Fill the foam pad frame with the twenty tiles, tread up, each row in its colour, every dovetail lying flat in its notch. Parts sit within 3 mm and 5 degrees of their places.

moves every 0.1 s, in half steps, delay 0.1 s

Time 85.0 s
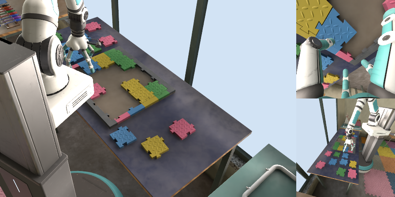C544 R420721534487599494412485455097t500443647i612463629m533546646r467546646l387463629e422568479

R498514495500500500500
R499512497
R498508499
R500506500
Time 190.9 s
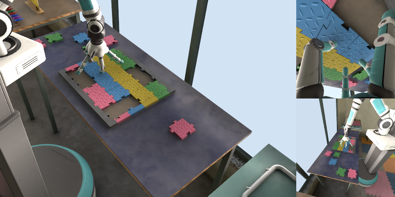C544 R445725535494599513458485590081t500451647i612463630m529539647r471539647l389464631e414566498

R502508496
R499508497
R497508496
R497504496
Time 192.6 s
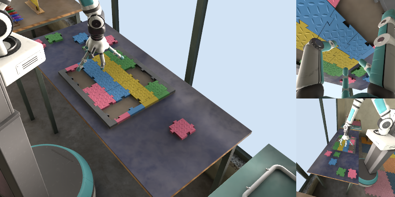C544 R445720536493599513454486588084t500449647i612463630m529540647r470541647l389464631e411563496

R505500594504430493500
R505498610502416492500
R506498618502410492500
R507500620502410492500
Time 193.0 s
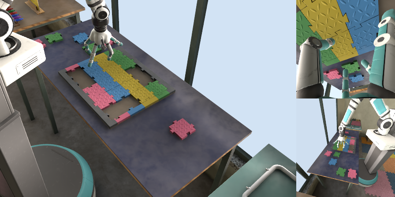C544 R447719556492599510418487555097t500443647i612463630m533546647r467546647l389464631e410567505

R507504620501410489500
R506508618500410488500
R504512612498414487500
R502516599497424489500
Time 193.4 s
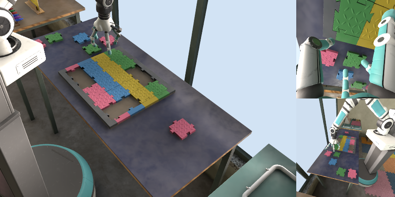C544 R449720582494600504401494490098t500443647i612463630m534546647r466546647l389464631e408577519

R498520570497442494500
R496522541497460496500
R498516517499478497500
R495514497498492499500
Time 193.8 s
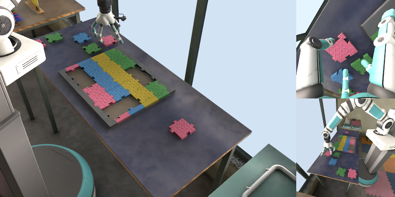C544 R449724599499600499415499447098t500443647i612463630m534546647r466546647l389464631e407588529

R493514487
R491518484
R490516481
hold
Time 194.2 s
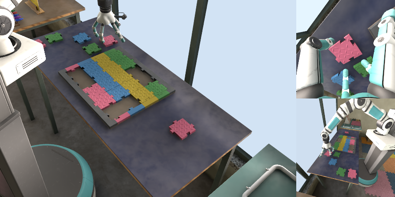C544 R450725602500600500417500444098t500443647i612463630m534546647r466546647l389464631e406590530

hold
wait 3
R487512477
R487514474
hold
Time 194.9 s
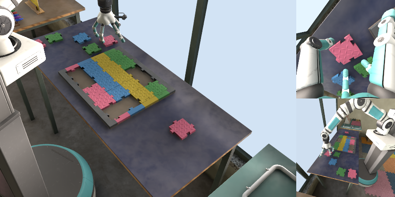C544 R450725602500600500417500444098t500443647i612463630m534546647r466546647l389464631e407590530

hold
hold
R490518476
R491524475
R491532475
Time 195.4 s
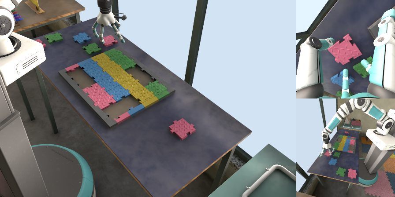C544 R450726601500600500417500444098t500443647i612463630m534546647r466546647l389464631e407590530

R489536478t500502500m499499500r501499500l499499498
R489532478t500505500m497496500r503496500
R490524481t500505500
Rt500505500m497496500r503496500
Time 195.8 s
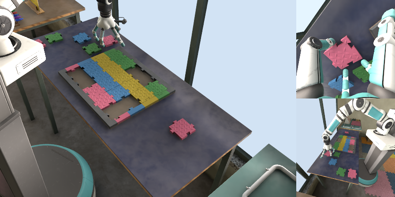C544 R450731600500600500417500444095t500445647i612463630m533545647r467545647l390464632e408593531

Rt500505500m497496500r503496500
Rt500503500i500500499m499498500r501498500l497499497
R488510480i499501501l498499498
Ri499501501l499500499
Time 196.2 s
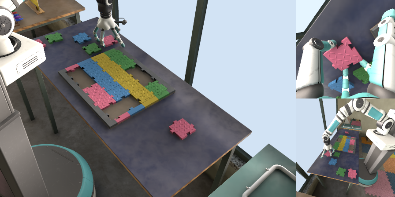C544 R450732600500600500417500444087t500449647i611464631m530542647r470542647l392465633e408593531

Rt500503500i500501500m498498500r502498500
R488500480
R488486480
R489472478
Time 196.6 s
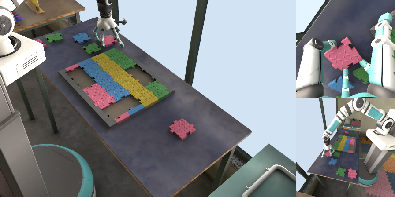C544 R450731600500600500417500444085t500450647i607466635m530541647r470541647l394466635e408593531

R488462473496506503500
R481460455499518502500
R474466435500530500500
R462482408499546502500t500503499i503498497m499497499r501497499l497499498
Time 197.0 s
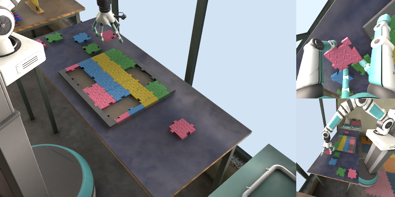C544 R449722598500600501414501449085t500450647i606466636m529541647r471541647l394466635e406585527

R453496387498558504500
R450500379499564502500
R454498381500566500500
R450500379500568500500
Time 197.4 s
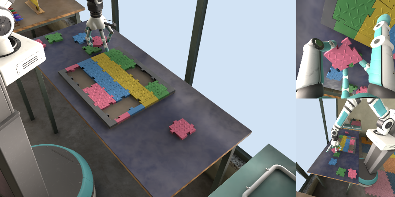C544 R440719576500600501401500487083t500451647i606466636m529540646r471540646l392465633e402571517

R450504379499568502500r501499500l501500501
R450508379499568502500
R450512379499566502500
R452516384499564502500l500500499
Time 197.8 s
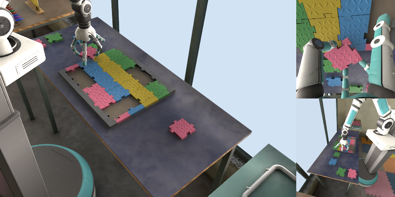C544 R429720550500600501407500537083t500451646i606465636m529540646r471540646l392465633e399562508

R458518394499558502500
R467518418500544500500
R476518444500530500500
R486514467499516502500
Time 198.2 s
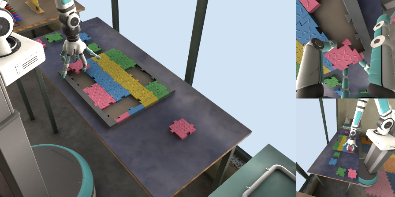C544 R420723529500600501431500572082t500451646i606465636m529540646r471540646l395466636e400560503

R494512485499506502500
R498510495
R499508497
R499506497
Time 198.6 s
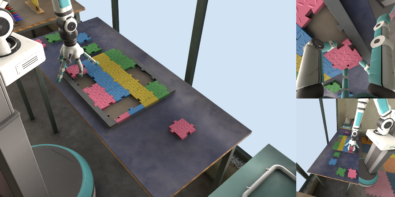C544 R418725525500600500437500577082t500451646i606465636m529540646r471540646l396466637e402561504

hold
hold
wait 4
R500500500
hold
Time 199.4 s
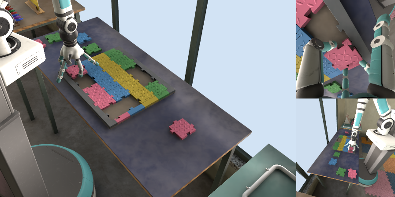C544 R418726525500600500436500577082t500451646i606465636m529540646r471540646l396466637e402561504

hold
hold
R498504499501500498500
R496508498
R496506498501500498500
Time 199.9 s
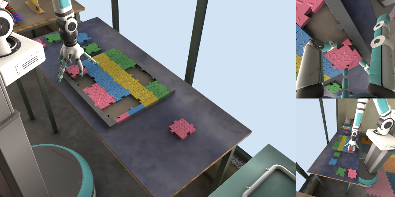C544 R418726525501600500436501577082t500451646i606465636m529540646r471540646l396466637e402561504

R499504497m498499500r501499500
hold
hold
hold
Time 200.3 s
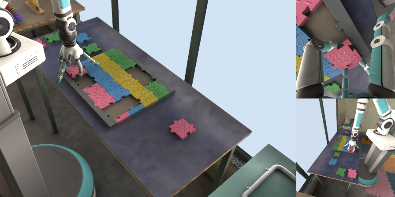C544 R418727526502600500436501577082t500451646i606465636m529540646r471540646l396466637e402562505

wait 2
R501502494
R499502493500498500500
R499502493
hold
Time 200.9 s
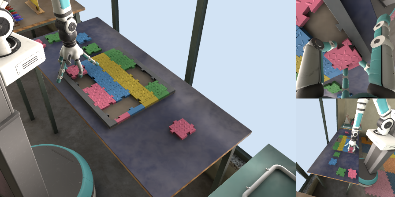C544 R418727525501600500436501577082t500451646i606465636m528540646r471539646l396466637e402562505

R502504496t500503500m500498500
hold
R500504496
hold
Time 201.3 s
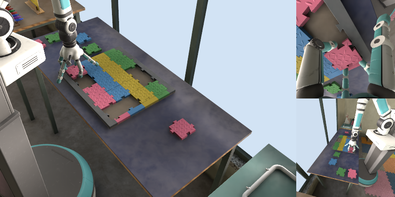C544 R418727525501600500436501577081t500452647i606465636m529540646r472540646l396466637e402562505

hold
Rt500501499
Rt500501500i504499497l495498495
Ri504499496l494498495
hold
Rt500502499i502500499m499497500l496499496
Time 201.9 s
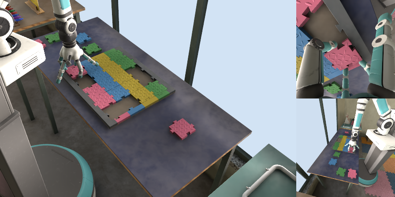C544 R418727525501600500436501577081t500452647i608465634m529540646r472540646l395466636e402562505

Ri498501501
Ri498501502m500498500
Rt500501500i499500501
Ri501499499m500499500l497499498
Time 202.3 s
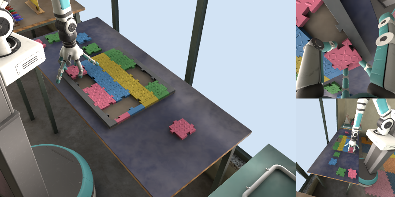C544 R418727525501600500436501577081t500452646i607465634m529540647r472540646l395466636e402562505

Rt500499500i502499499m500501500r500501500l497499498
Rr499501500
Rt500499500i501500499m501501500
Rt500499500m501502500r499502500
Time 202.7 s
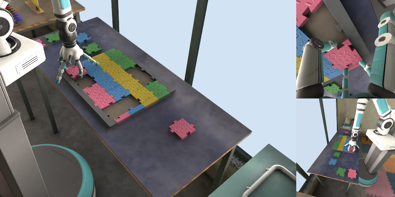C544 R418727525501600500436501577083t500451646i609464632m529540646r471540646l393465635e402562505

R500500496t500497500m503504500r498503500
R500494496t500494500i502500499m505506500r496505500l497499498
R499488497t500498500i502499498m502502500r499501500l496499497
R497478501501496498500t500497500i502499498m502502500r498502500l496499496
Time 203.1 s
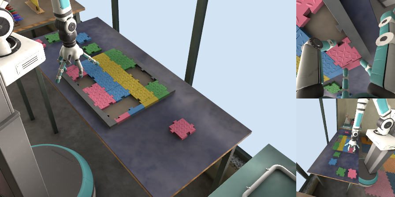C544 R418726525501600500436501577092t500447646i610464631m532544646r469543646l392465634e402562505

R489472508501492498500t500497500i502499498m501501500r498502500l496499496
R468472526500478500500
R445478545499462502500m501501500
R424486568500446500500
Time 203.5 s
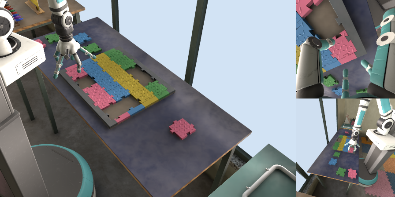C544 R413720529502600501427501568096t500444646i613463629m533545646r467545646l392465633e396557502

R406494583500434500500
R398500590500428500500
R395500591500428500500
R395500591500428500500
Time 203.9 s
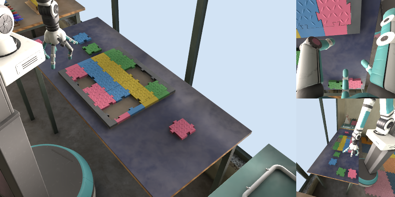C544 R393719547502600501404501526097t500443646i613463629m533546646r467545646l391465633e382557509

R395502591499426502500
R394508592499426502500
R397512592499428502500
R402516587502432501500
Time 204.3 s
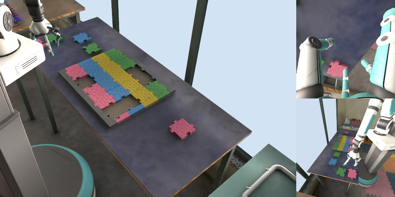C544 R371720568501600500404501472097t500443646i613463629m533546646r467545646l391465633e368561517

R411518579502436501500
R431518558499450502500
R454516538499468502500
R475512520502484501500
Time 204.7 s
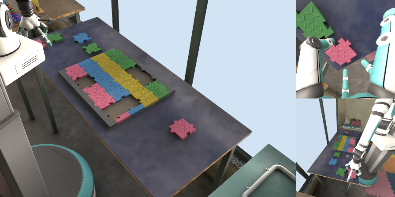C544 R354723583500600499424500435097t500443646i613463629m533546646r467545646l391465633e357569525

R490510506502492501500
R498508499
R501506498
R499504497
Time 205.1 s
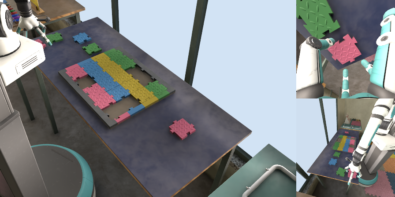C544 R352725585500600500428500431097t500443646i613463629m533546646r467545646l391465633e356571528

hold
hold
hold
R500508496
R501516494501502498500
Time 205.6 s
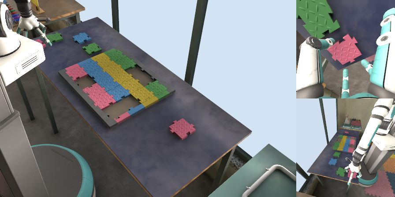C544 R352726585500600500427500431097t500443646i613463629m533546646r467545646l391465633e356572528

R502522496
R500524496t500502500m499499500r501499500l496498496
R500520496t500505500m497496500r503496500
R499514497
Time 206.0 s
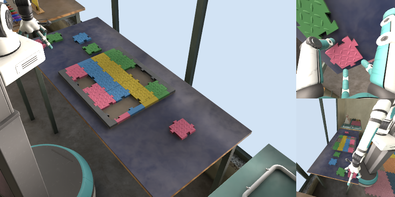C544 R352730585500600500427500432096t500444646i613463629m533546646r467545646l391465633e356574530

Rt500505500m497496500r503496500
R499502497t500504500m497496500r503496500
Rt500502500i498501502m499498500r501499500l498500498
Ri496501504l499500499
Ri495501504l500501500
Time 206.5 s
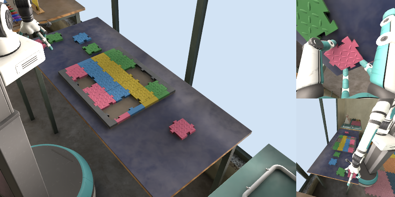C544 R352731585500600500427500432086t500449646i612464630m530542647r470541646l391464632e355576531

R499498497t500503500m499499500r501498500
R499490497i498501501l499500499
R500478496i498501502m499498500
R503464495500502500500
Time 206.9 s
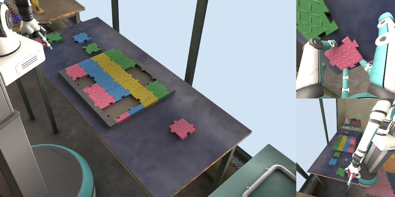C544 R352730585500600500427500432086t500450647i607465634m530542647r470541646l394466635e355575531

R507456492500508500500
R520456484500522500500
R537464475500540500500
R558478461500560500500i501500499m498498500
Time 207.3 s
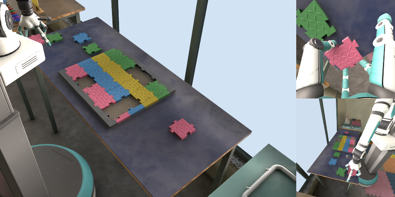C544 R355721583500600501419500441085t500450647i606465635m530541647r470541646l394466635e357569525

R574492452498576499500
R581498444498584499500
R580500441500586500500t500503500i499500500r502498500l498499498
R580500437501586498500
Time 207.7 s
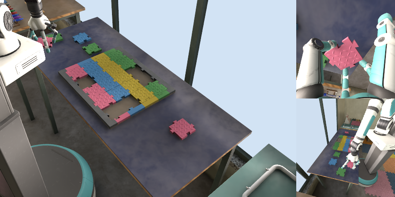C544 R371719573499600500400499494084t500450647i607465635m529541647r470540646l394466635e366563520

R581500435499586497500
R578500433498586499500
R577500431500586500500
R576500428500586500500
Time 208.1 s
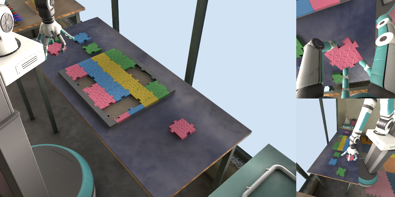C544 R388719559499600500417499555083t500451647i605466635m529541647r471540647l395466636e376560515

R576500428498586499500
R575500425498586499500
R573500421498586499500t500503499m499497499
R572500419500586500500
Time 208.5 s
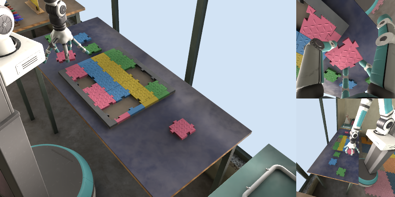C544 R405719544499600500467500595083t500451647i605466635m529541647r471540647l395466636e386558508

R573502417500586500500
R572508414500586500500
R570512415498586499500
R564518417498582499500
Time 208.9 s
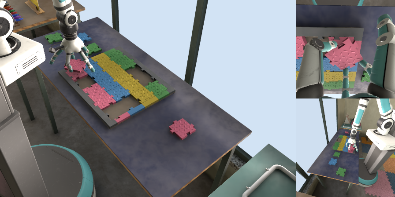C544 R419719528500600501524500597082t500452646i605466635m529540646r471540647l395466636e397557500

R560520421500574500500
R545522436500556500500
R530520457500538500500
R515516476500520500500
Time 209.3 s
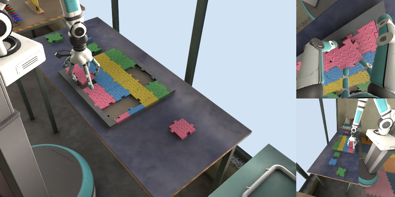C544 R432723511500600500573500568082t500452646i605466635m529540646r471540647l395466636e408559493

R506510489
R500508496502502501500
R499508497m498498500r501498500
R498508499
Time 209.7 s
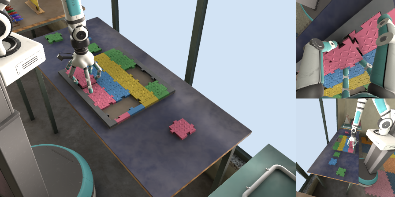C544 R433725509500600499577500563081t500452646i605466635m529540646r472540647l395466636e412561492

R498504499503498499500
R499502497
hold
Rt500501500i501500500m500499500l496498496
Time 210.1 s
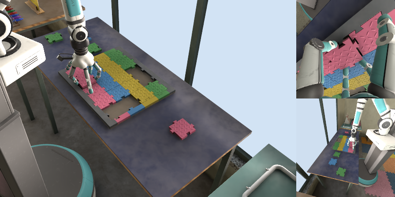C544 R433726510501600500577500564081t500452646i606466635m529540646r472539647l395466636e412562493

Ri502500499r500499500
Rl495498496
Ri502499499
Rt500501500l495499495
R498502499i502499499
R496502500502498501500l497499497
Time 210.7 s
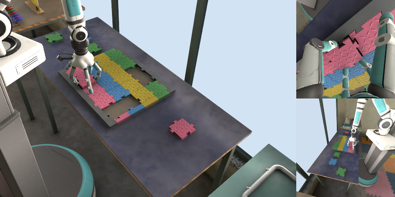C544 R433726510501600500577500564081t500451647i609465633m529540646r472539647l392465634e412562493

R496504500i502500498
hold
R499506497
R499508497i503499497
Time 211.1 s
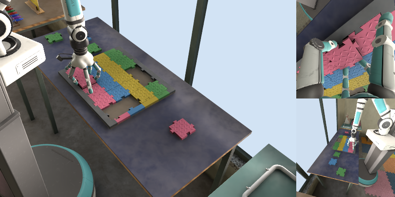C544 R432726510501600499577500564081t500451647i608465634m529540646r472539647l393465634e412562493

R499508497
hold
hold
hold
hold
